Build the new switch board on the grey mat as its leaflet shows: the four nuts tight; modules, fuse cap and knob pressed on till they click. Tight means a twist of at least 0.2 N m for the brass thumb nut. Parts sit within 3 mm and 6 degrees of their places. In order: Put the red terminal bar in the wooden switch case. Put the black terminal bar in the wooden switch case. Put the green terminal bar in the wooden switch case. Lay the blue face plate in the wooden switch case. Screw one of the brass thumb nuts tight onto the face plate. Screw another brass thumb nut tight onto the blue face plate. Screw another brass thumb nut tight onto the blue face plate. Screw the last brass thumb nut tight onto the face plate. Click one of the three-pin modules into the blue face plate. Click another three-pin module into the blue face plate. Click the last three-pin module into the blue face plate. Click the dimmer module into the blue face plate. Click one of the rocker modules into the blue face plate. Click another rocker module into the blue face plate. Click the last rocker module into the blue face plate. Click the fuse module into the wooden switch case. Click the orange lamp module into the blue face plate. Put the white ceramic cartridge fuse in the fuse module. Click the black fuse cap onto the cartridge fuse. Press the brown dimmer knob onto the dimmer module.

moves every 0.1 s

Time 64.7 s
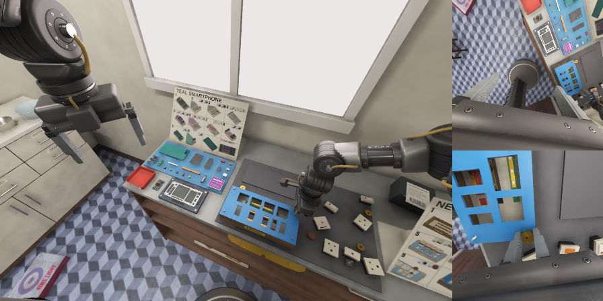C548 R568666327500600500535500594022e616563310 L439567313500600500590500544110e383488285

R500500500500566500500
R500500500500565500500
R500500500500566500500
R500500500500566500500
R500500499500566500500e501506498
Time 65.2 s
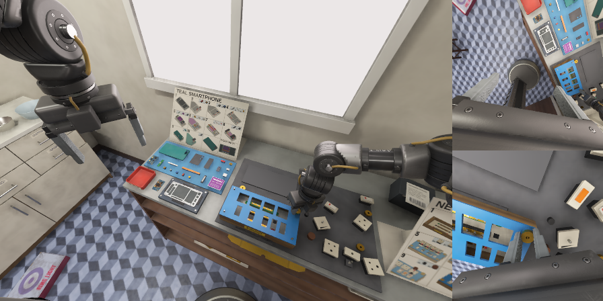C548 R568666327500600500598500520022e617568307 L439568313500600500590500544110e383488285

R500500499500566500500
R500500499500566500500
R499500499500567500500
R499500500500567500500
R499500500500566500500e498501501
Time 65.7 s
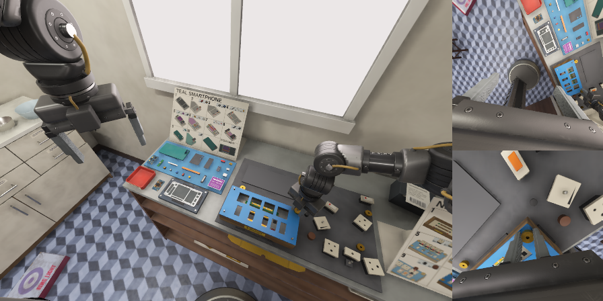C548 R568666327500600500551500414022e618572306 L439567313500600500590500544110e383488285

R499500500500565500500
R499500500500566500500e500500500
R499500500500567500500e499499501
R499500500500566500500e499496502
R499500500500566500500
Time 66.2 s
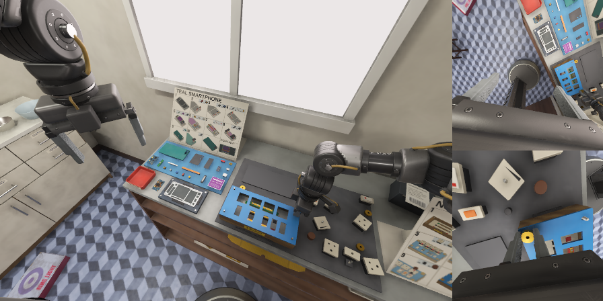C548 R568666327500600500445500416022e618571306 L439567313500600500590500544110e383488285

R499500500500566500500e499502500
R499500500500564500500e500497501
R499500500500551500500
R499500500500536500515
R500500500500519500509
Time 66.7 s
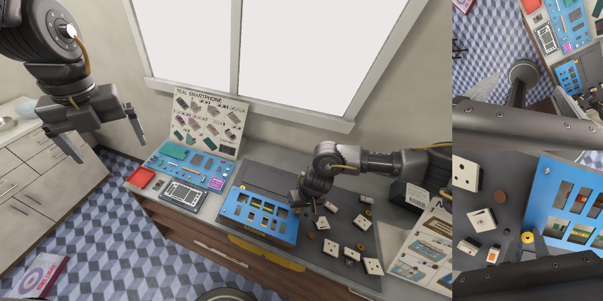C548 R568666327500600500400500495022e618572306 L439568313500600500590500544110e383488285

hold
R500500500
R500500500500495500500
R500500500500475500500
R500500500500452500500
